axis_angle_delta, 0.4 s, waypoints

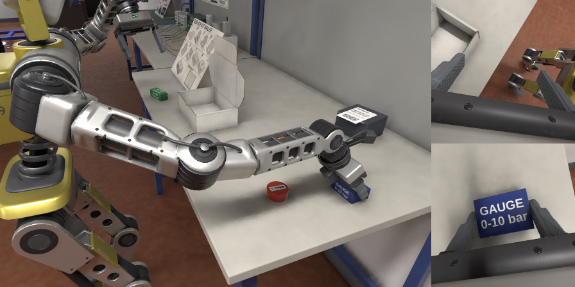R 701 -351 29, 57 2 -82, 3 -100 0, 74. L 303 190 278, 20 -54 -82, -94 -35 0, 110. Base. Camera 161 -801 528, 30 80 -52, 93 -36 -1

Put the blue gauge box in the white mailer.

right position: 0.1 0.1 10.0; gripper: 6.5
left position: 0.0 0.0 0.0
